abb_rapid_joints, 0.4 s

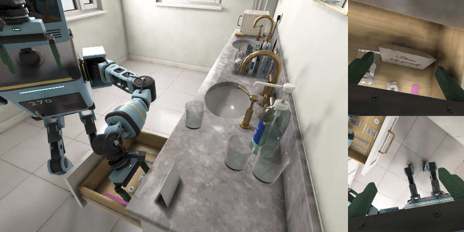R joints 170 -8 -80 53 -55 115 -106, 424 80 454, 0 0 -100, 0 -100 0, 110. L joints 126 34 -95 77 62 -86 91, 695 295 74, 33 34 -88, 71 -70 -1, 110. Torso joints 244. Camera 1072 252 674, -73 32 -61, 39 92 2
T_ROB_R: MoveAbsJ [169.8,-8.4,-79.8,53.4,-54.7,115.0,-106.1], vmax, fine, tool0;
T_ROB_R: g_MoveTo 110.0;
T_ROB_L: MoveAbsJ [126.1,33.8,-94.6,77.5,62.0,-85.6,91.5], vmax, fine, tool0;
T_ROB_L: g_MoveTo 110.0;
Set_torso [244.1];

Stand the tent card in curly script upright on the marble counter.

T_ROB_R: MoveAbsJ [169.7,-8.3,-79.8,53.6,-54.7,115.0,-106.0], vmax, fine, tool0;
T_ROB_L: MoveAbsJ [122.8,32.3,-96.6,69.9,60.7,-78.9,88.6], vmax, fine, tool0;
